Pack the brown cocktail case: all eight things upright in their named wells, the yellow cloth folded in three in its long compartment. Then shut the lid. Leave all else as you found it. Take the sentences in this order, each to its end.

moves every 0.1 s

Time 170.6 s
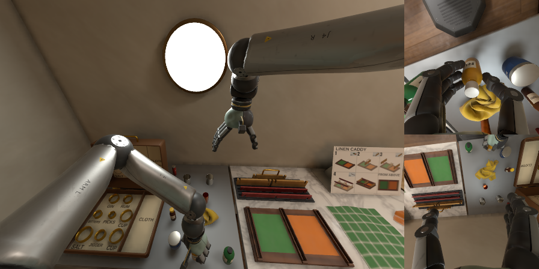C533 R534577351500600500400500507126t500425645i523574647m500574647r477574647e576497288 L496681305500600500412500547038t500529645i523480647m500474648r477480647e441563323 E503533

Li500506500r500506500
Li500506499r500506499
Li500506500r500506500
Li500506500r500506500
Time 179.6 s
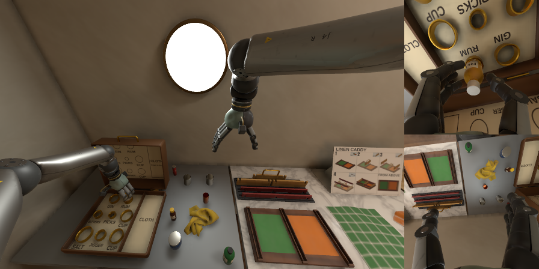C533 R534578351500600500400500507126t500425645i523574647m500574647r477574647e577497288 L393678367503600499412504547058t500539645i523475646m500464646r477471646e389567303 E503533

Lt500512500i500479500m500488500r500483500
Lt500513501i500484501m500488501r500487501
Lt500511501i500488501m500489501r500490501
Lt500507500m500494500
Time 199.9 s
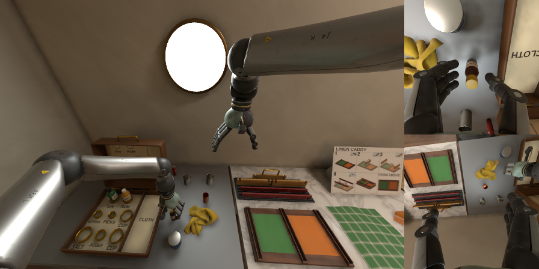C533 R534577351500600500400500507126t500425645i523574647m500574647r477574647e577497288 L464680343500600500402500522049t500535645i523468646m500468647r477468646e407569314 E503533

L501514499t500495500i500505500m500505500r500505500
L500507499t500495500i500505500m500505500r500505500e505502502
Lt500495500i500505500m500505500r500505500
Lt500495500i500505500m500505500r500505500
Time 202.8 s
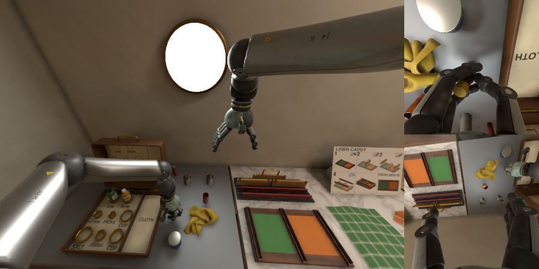C533 R534578351500600500400500507126t500425645i523574647m500574647r477574647e577497288 L464683343500600500402500522023t500512641i523510640m500472648r477510639e408571315 E503533

L494473499
L481467500500500499500
L465469499
L453478501500501498500
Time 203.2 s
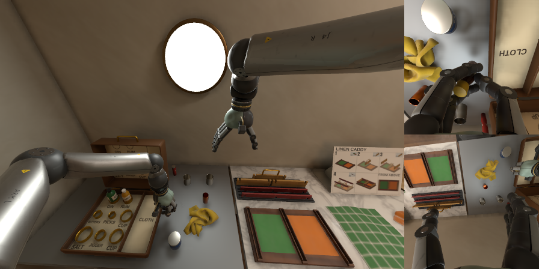C533 R534578351500600499400500507126t500425645i523574647m500574647r477574647e577497288 L455671343500600500402500522023t500513641i523510639m500472648r477510639e398564310 E503533

L447490501e465490476
L445498501499500498500
L445499501499500498500
L446499501500500498500
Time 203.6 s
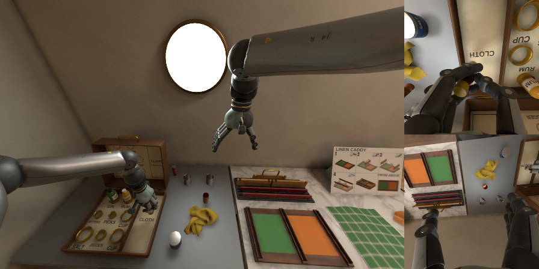C533 R534578351500600500400500507126t500425645i523574647m500574647r477574647e577497288 L432670344504600499403504522023t500513641i523510639m500472648r477510639e384562299 E503533

L446499501500500498500t500483493m500535486
L445499501
L446498501500500499500e485496483
L446498501500500498500
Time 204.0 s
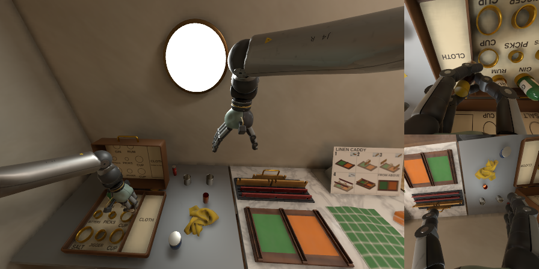C533 R534578351500600500400500507126t500425645i523574647m500574647r477574647e577497288 L408669345507600498403507522023t500513642i523510639m500473648r477510639e374561288 E503533

L446499501
L445499500499500499500
L446499500499500499500i500502500m500536486r500501500
L446499501500500498500
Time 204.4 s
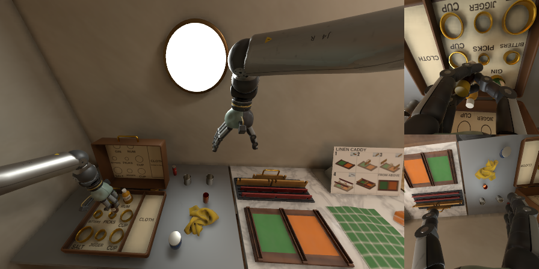C533 R534577351500600500400500507126t500425645i523574647m500574647r477574647e577497288 L388669346510599497403510522023t500513643i523510639m500473648r477510639e371561282 E503533

L447499501500500498500e502502505
L451500501500500499500e506502510
L459502501e509505513
Re497501502 L472507500500500500500e510508514
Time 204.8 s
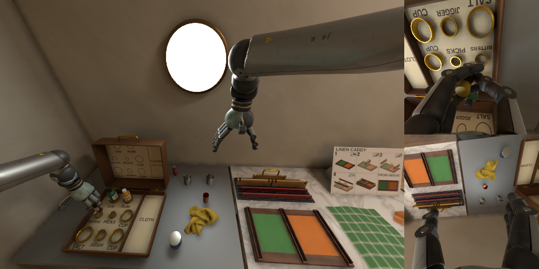C533 R534578351500600500400500507126t500425645i523574647m500574647r477574647e578498288 L363671347513599497403513522023t500514643i523512639m500473648r477511639e372563284 E503533

L484509499m500536485r500501500e508510512
L493505499
hold
hold
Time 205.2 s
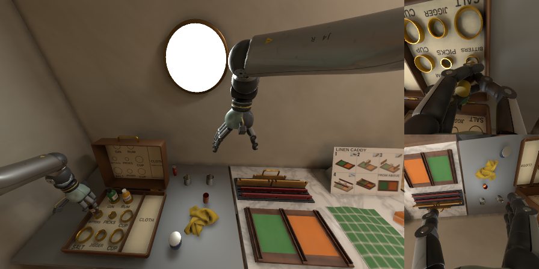C533 R534578351500600500400500507126t500425645i523574647m500574647r477574647e578497288 L359674347513599497403514522023t500514643i523512639m500473648r477512639e374565286 E503533

L501498498500500500500
hold
hold
hold
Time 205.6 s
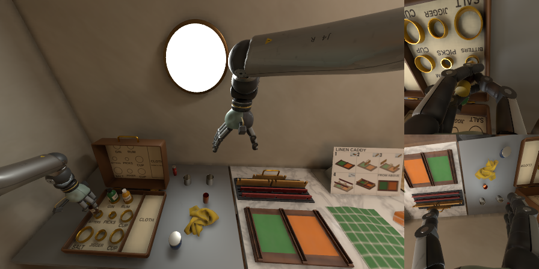C533 R534578351500600500400500507126t500425645i523574647m500574647r477574647e578497288 L359674347513599497404514522023t500514643i523512639m500473648r477512639e374565287 E503533

L502501499
L502503498t500482492m500537484
L502504498
L502503498
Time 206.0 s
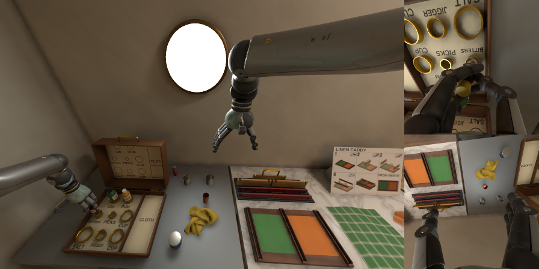C533 R534578351500600500400500507126t500425645i523574647m500574647r477574647e578497288 L359675347513599497404514522023t500514643i523512639m500474648r477512639e374566287 E503533

L502504499
L501504499
L501504499
L502504498
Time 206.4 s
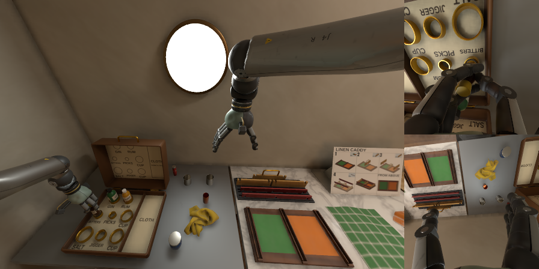C533 R534578351500600500400500507126t500425645i523574647m500574647r477574647e578497288 L359678347513599497404514522023t500515644i523512639m500474648r477512639e375567288 E503533

L502504498
L501504498
L501503499
L501503499
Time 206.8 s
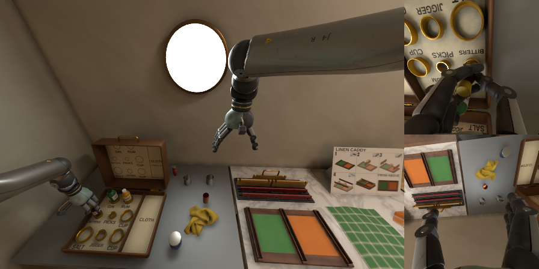C533 R534578351500600500400500507126t500425645i523574647m500574647r477574647e578497288 L359680347513599497403514522023t500515644i523512639m500474648r477512639e376569288 E503533

L501504499
L501504498
L501504498
L502503499t500481492i500501500m500537483r500501500
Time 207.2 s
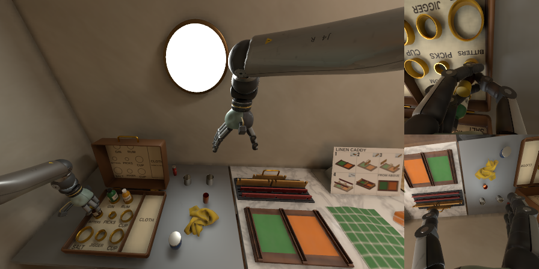C533 R534578351500600500400500507126t500425645i523574647m500574647r477574647e578497288 L359682347513599497404514522023t500514643i523512639m500474648r477512639e376570289 E503533

hold
L501503499
L501499499
hold
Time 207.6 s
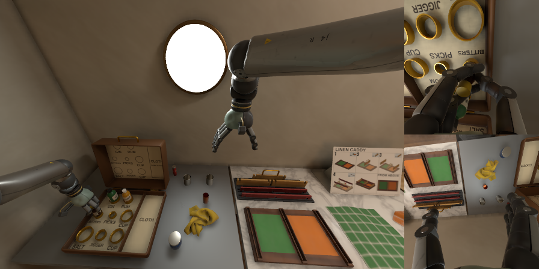C533 R534578352500600500400500507126t500425645i523574647m500574647r477574647e577498289 L359682347513599497403514522023t500515644i523513639m500474648r477513639e376570290 E503533

hold
hold
hold
hold
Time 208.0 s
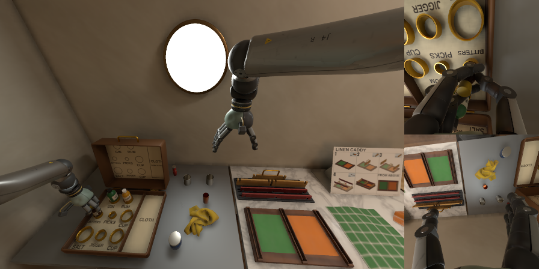C533 R534578351500600500400500507126t500425645i523574647m500574647r477574647e577497289 L359682347513599497403514522023t500515644i523513639m500474648r477513639e376570289 E503533

Lt500490497m500520494
Lt500499500m500501500
Lt500501500i500499500m500499500r500499500
hold
Lt500501499i500498500m500501499r500498500
